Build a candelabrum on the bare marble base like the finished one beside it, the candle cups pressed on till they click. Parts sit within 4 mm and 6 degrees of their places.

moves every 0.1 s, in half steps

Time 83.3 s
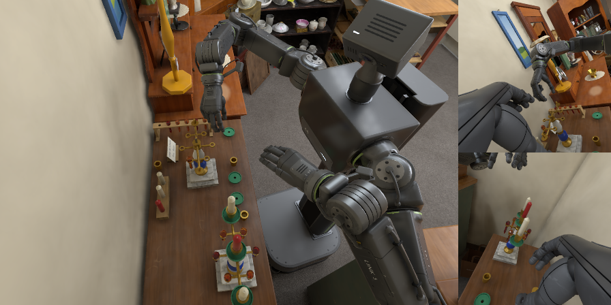C554 R496641382523596486478492403042t512512605i520567605m505567605r492534556l482532550e510622479 L533621330488588546566542438080t513510603i518411604m503410605r489410602l476412586e590642252

R502448500e498450498 L502448500e498450500
R502450500e498450498 L502450502e500450500
R502448500e500448498 L502448502e498450500
R502452502e500452498 L502452502e498454500
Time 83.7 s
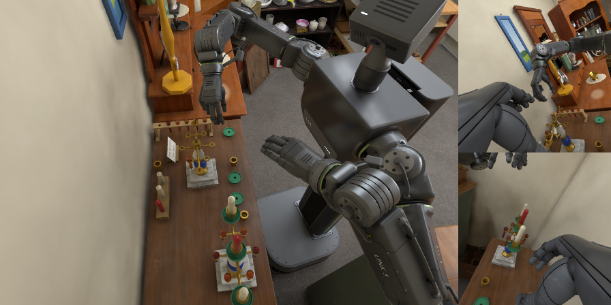C554 R495632382523596486478492403042t512512605i520567605m505567605r492534556l482532550e510613479 L532612330488588546566542438080t513510603i518411604m503410605r489410602l476412586e590633252

R502452502e500454498 L502452502e498456500
R502452502e498454498 L502452502e500454500
R502450502e498450498 L502450502e500450500
R502446502e500446498 L502446502e500448500
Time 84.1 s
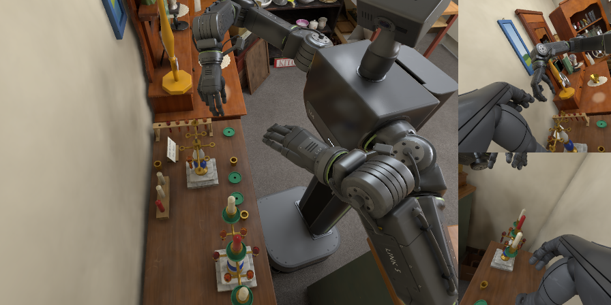C554 R495624382523596486478492403042t512512605i520567605m505567605r492534556l482532550e510605479 L532604330488588546566542438080t513510603i518411604m503410605r489410602l476412586e590624252

R502448502e500448500 L502448502e502448500
R502454502e500450500 L502454502e508450500
R502466502e500458500 L502466502e510458500
R502478502e500472500 L502478500e508474499
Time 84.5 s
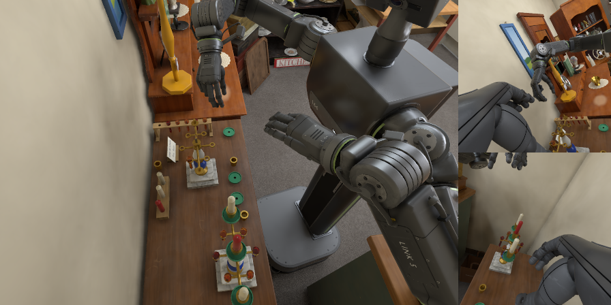C554 R495616382523596486478491403042t512512605i520567605m505567605r492534556l482532550e510596480 L532596330488588546566542438080t513510603i518411604m503410605r489410602l476412586e591615252

hold
hold
R502498500 L502498502
hold
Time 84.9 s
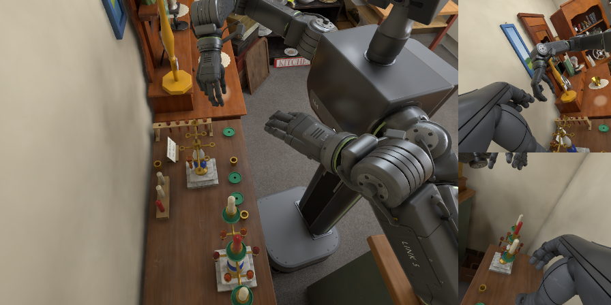C554 R495616382523596486478492403042t512512605i520567605m505567605r492534556l482532550e510594480 L532596330488588546566542438080t513510603i518411604m503410605r489410602l476412586e591614252

hold
hold
R494512509500504500500t500498500i500501500m500502500
R479530518500506502500
R460554534503512504500
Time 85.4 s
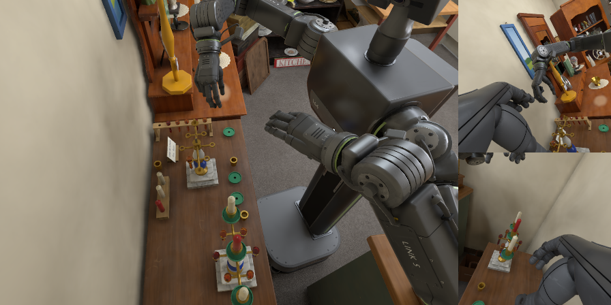C554 R493619383522596486475492403045t512511605i520568605m505568605r492534556l482532550e511595481 L533596330488588546566542438080t513510603i518411604m503410605r489410602l476412586e591614252

R443572545503516507500i500501500
R433582553505520507500
R427586557506522509500
R425584557508522509500
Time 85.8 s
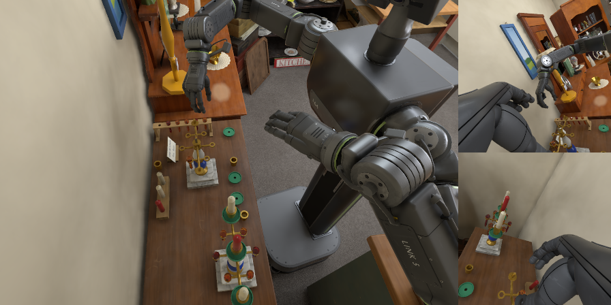C554 R483632392518597486466493406046t512510605i520568605m505569605r492534556l482532550e515600485 L532596330488588546566542438080t513510603i518411604m503410605r489410602l476412586e591614252

R424584559508522511500
R424582561508524511500
R426584561508526511500
R428584562508528511500
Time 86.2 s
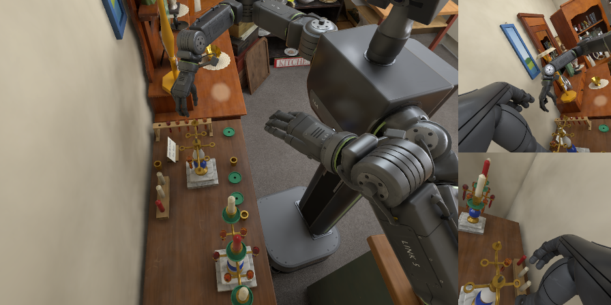C554 R467649404510599489451495413046t512510605i520568605m505569605r492534556l482532550e518604488 L532596330488588546566542438080t513510603i518411604m503410605r489410602l476412586e591614252

R429584564510528510500e505510505
R431584566510528508500
R431586568510530508500
R436586569509532506500
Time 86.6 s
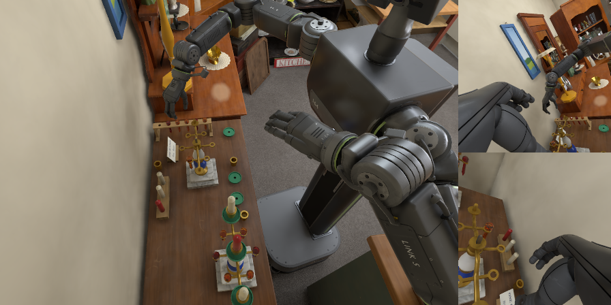C554 R455665416504600494437498422046t512510605i520568605m505569605r492534556l482532550e519607488 L532596330488588546566542438080t513510603i518411604m503410605r489410602l476412586e591614252

R438586571507532507500
R440586572507534505500
R443588574507534503500
R445588576505534503500
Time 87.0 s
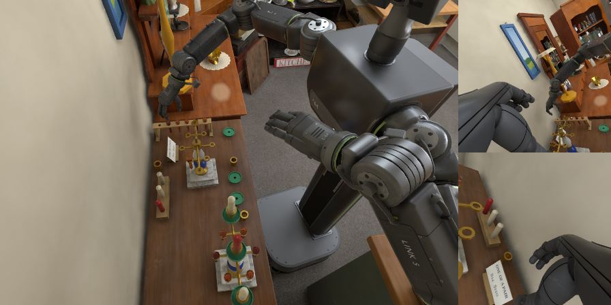C554 R444680429502600497423500437046t512510605i520568605m505569605r492534556l482532550e518611487 L532596331488588546566542438080t513510603i518411604m503410605r489410602l476412586e592614252

R447588575505534503500
R449590577502534502500
R451588574502532502500e474532468
R459580565502528502500
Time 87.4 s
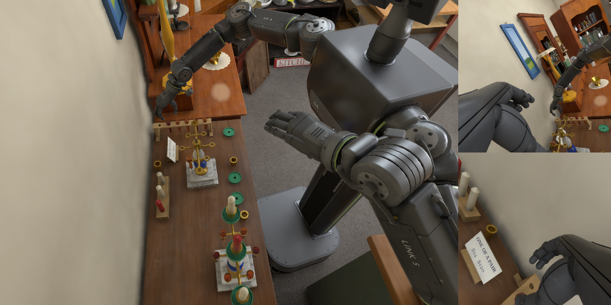C554 R435697443501600498412500453046t512510605i520568605m505569605r492534556l482532550e515616483 L532596331488588546566542438080t513510603i518411604m503410605r489410602l476412586e591614252

R467566549503522504500
R481546528502516502500
R490528514502510502500
R497512505
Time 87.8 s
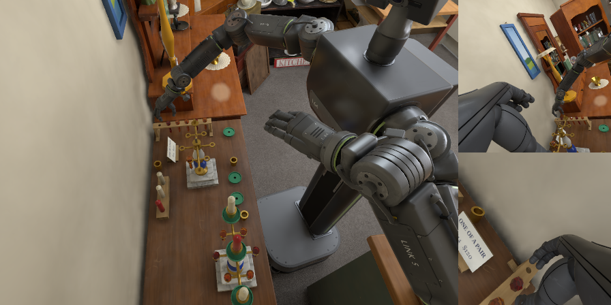C554 R432705448501600499408500461046t512510605i520568605m505569605r492534556l482532550e512621479 L532596331488588546566542438080t513510603i518411604m503410605r489410602l476412586e591614252

hold
hold
hold
R499514496t500503500i500497500m500498500
R499528496t500505500i500495500m500495500
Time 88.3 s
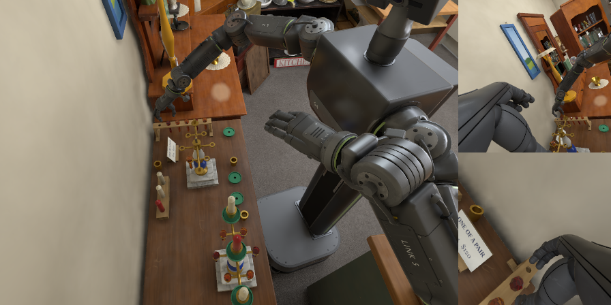C554 R431706448500600500408500461045t512510605i520568605m505568605r492534556l482532550e511621478 L532596331488588546566542438080t513510603i518411604m503410605r489410602l476412586e591614252

R499538496t500505500i500495500
R500536498t500505500i500495500m500495500
R502530500500502502500t500504500i500495500m500495500
R502522500t500504500i500495500m500495500
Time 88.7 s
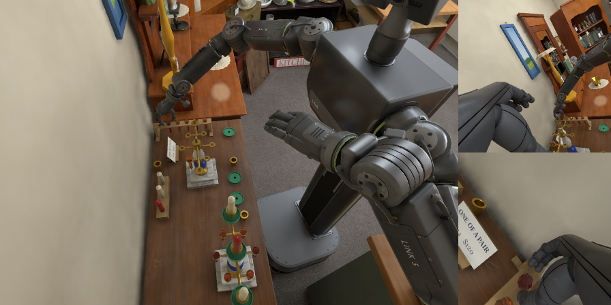C554 R431713448500600500408500462033t513516605i520561605m505562605r492534556l482532550e510626475 L532596330488588546566542438080t513510603i518411604m503410605r489410602l476412586e591614252

Rt500504500i500495500m500495500
Rt500504500i500495500m500496500
Rt500505500i500495500m500496500
Rt500505500i500494500m500495500
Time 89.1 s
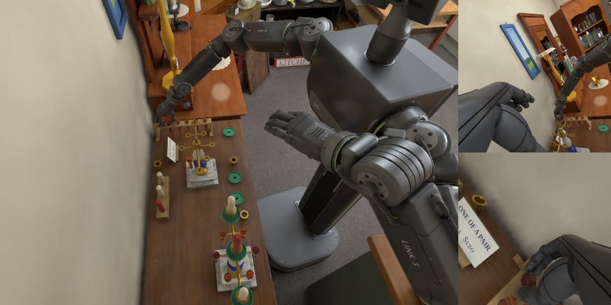C554 R431714448500600500407500462022t513521605i520555606m505556605r492534556l482532550e510627474 L532596331488588546566542438080t513510603i518411604m503410605r489410602l476412586e591614252

Rt500505500i500494500
Rt500505500i500494500m500495500
Rt500500499i500499500m500495500
Rt500504499i500497499m500499500
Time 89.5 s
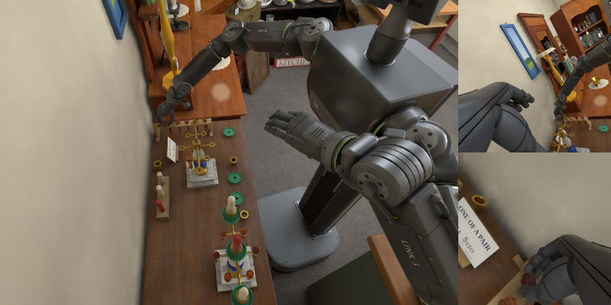C554 R431714448500600500407500462016t512523605i520551606m505552606r492534556l482532550e510627474 L532596330488588546566542438080t513510603i518411604m503410605r489410602l476412586e591614252

R504500499t501509497i499495498m500498498r500500499l500501499
Rt501512497r500500497l501500498
R504496499m500497498
R502490500t501510498l501500498
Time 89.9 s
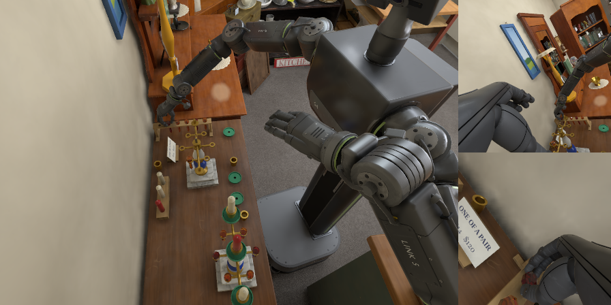C554 R431714448500600500407500462015t512524604i520551606m505553605r492534553l482533548e510627474 L532596331488588546566542438080t513510603i518411604m503410605r489410602l476412586e591614252

R502478500i499494498r500500498l501500498
R502464500r500500498
R502450502m500496499r500500498l500500498
R502440500t502510497r500500498l500500498
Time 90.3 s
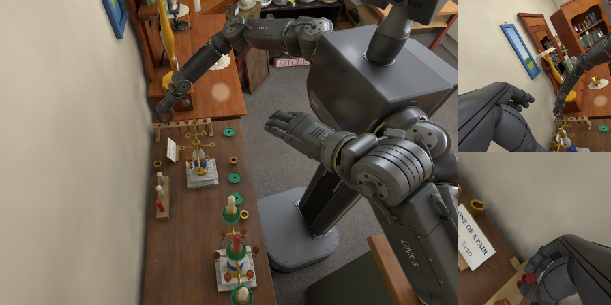C554 R431709448500600500407500462015t512524605i520550606m505553605r492534551l483533546e511623477 L532596331488588546566542438080t513510603i518411604m503410605r489410602l476412586e591614252

R502434500t502511497r500500498e510462522
R504432497r500500498l500501498e508462521
R505430493500494498500r500501498
R509428484500488498500m500495498
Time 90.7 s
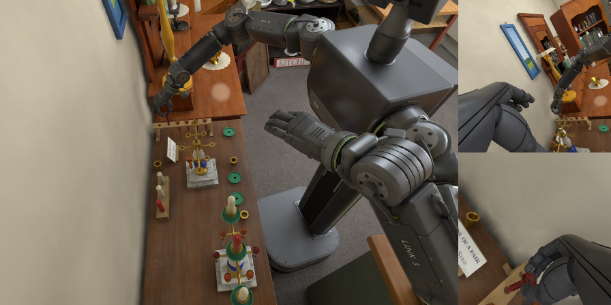C554 R431698448500600500408500461014t513525604i520551606m505553605r492534549l482534544e513617481 L532596331488588546566542438080t513510603i518411604m503410605r489410602l476412586e592614252

R522428453498478498500i498493498r500501499l500501499
R534430422500468500500t502512497r500501499
R544432398500462500500
R546434389500458500500l500501500
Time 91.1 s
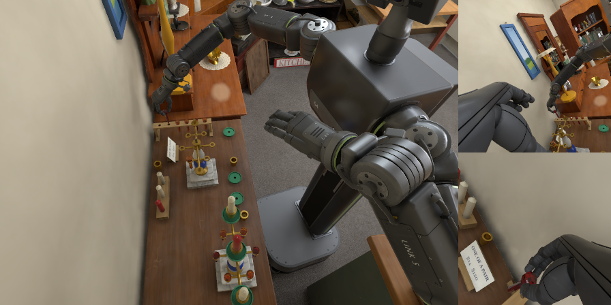C554 R435685436500600500415500447014t513525605i520551606m506552605r492535548l482535543e514613484 L532596331488588546566542438080t513510603i518411604m503410605r489410602l476412586e591614252

R548436387500456498500r499501499e488482490
R548436387500454498500e478482480
R550438387500456498500e475480476
R550440389498458498500
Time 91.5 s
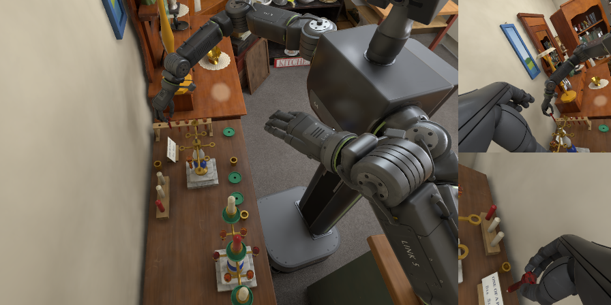C554 R442675419500600501430501428014t513525605i520551606m506552605r491536547l482535543e511609481 L532596330488588546566542438080t513510603i518411604m503410605r489410602l476412586e591614252

R554442388498464498500
R555444392500468498500
R553454404500474500500
R548470422500478500500
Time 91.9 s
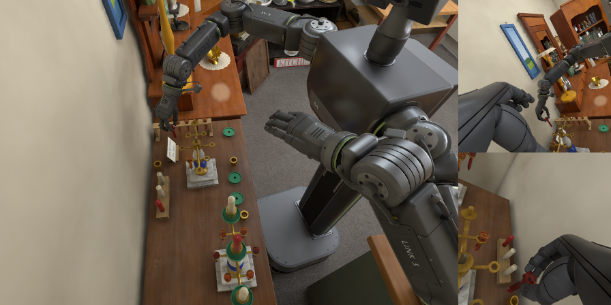C554 R452665397501600501449501414014t513525605i520551606m506552605r491536547l482535543e507607476 L532596330488588546566542438080t513510603i518411604m503410605r489410602l476412586e591614252

R535486449498482500500
R521498474
R511504492500494498500
R506502499
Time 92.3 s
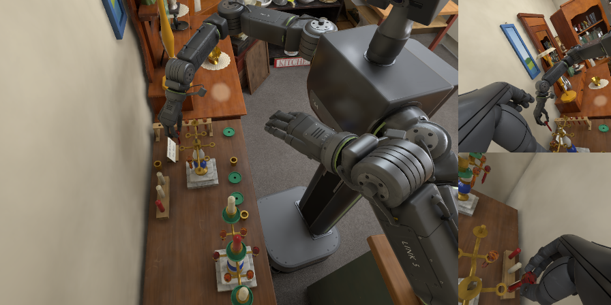C554 R456663390501600500456501410014t513525605i520551606m506552605r491536547l482535543e505607473 L532596330488588546566542438080t513510603i518411604m503410605r489410602l476412586e591614252

hold
hold
R506506499496500501500
R509514496494500501500
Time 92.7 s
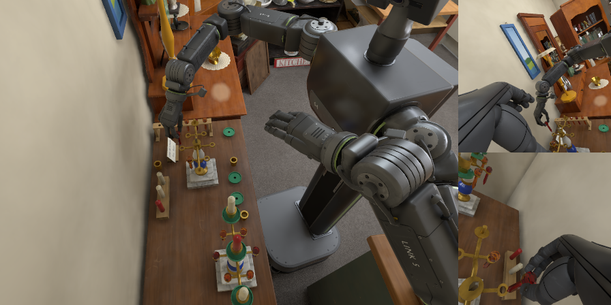C554 R457664390501600499457500410014t513525605i520551606m506552605r491536547l482535543e505608473 L532596330488588546566542438080t513510603i518411604m503410605r489410602l476412586e591614252

R509522496494500501500
R506524499
R504528501
R502532502e497506494
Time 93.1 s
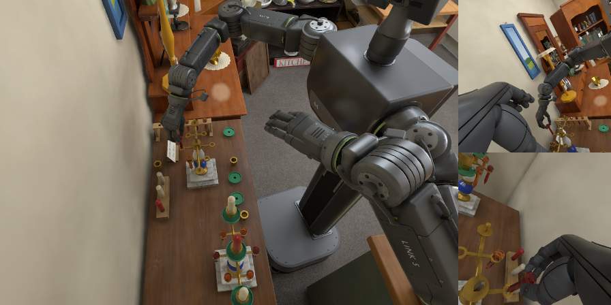C554 R457668389501600497457498410014t513525605i520551606m506552605r491536547l482535543e505610474 L532596330488588546566542438080t513510603i518411604m503410605r489410602l476412586e591614252

R502540500
R502546500
R502550502
R502546502
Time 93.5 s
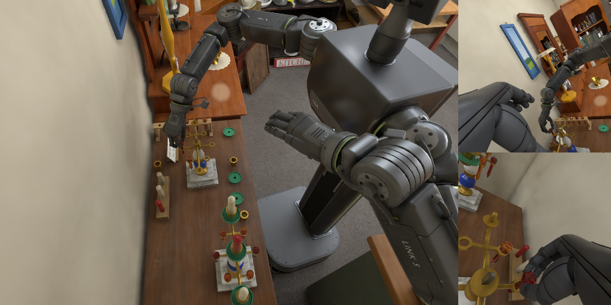C554 R457677389501600498457498410014t513525605i520551606m506552605r491536547l482535543e504612472 L532596330488588546566542438080t513510603i518411604m503410605r489410602l476412586e592614252

R502536502
R502526502
R504514499
hold
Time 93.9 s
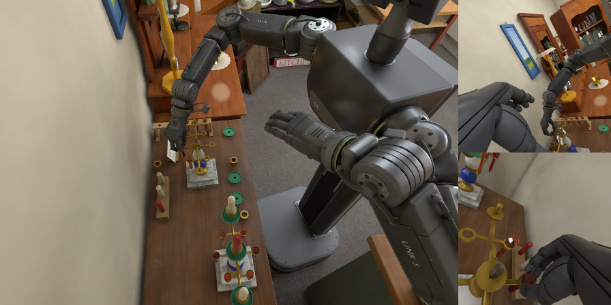C554 R457682389501600497457498410014t513525605i520551606m506552605r491536547l482535543e504614471 L532596330488588546566542438080t513510603i518411604m503410605r489410602l476412586e592614252

hold
hold
R502498502t501509497i499494498m499496498
R500496502t500503499i500498499m500499499
Rt500499500i500501500m500501500
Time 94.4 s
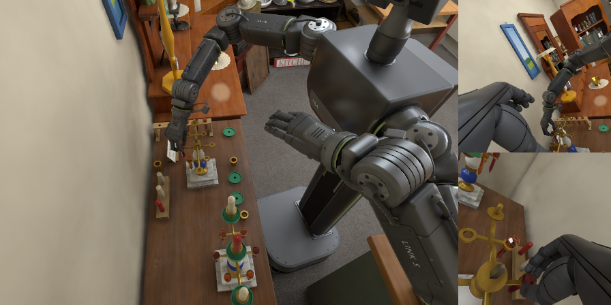C554 R457682389501600497457498410016t513524604i520551606m505553605r491536547l482535543e504614471 L532596330488588546566542438080t513510603i518411604m503410605r489410602l476412586e592614252

R500494502t500499500i500502500m501502500
R502480502t500498500i500502500m500502500
R501464506500502500500t500498500i500502500m500503500
R491452528500510500500t500495500i500507500m500505500r500499501l500499501
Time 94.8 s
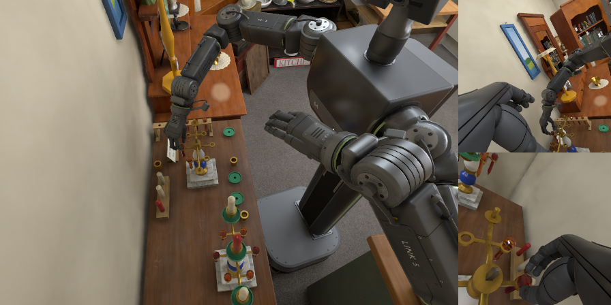C554 R457678390501600498456498410021t513522605i520554606m506556605r491536547l482535543e504613472 L532596330488588546566542438080t513510603i518411604m503410605r489410602l476412586e592614252

R480452557500518500500t500490500i500512500m500510500r500500503l500500502
R470470589502524500500t500489500i500514499m500512500r500499504l500499503
R466494608502528500500l501498505e538484548
R463520617502530500500r501498504
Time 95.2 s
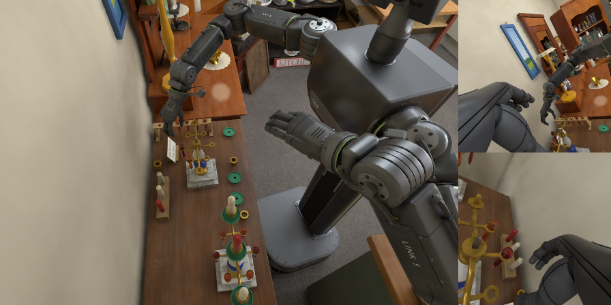C554 R452673405500600498443499418044t512511605i520568605m506568605r491535551l482533547e510610479 L532596330488588546566542438080t513510603i518411604m503410605r489410602l476412586e592614252

R465538617502530502500i500501500r500499504l500500502
R470554612502528500500r500499503l500500501
R474564609502528500500l500500501
R479572604500526500500r500500501
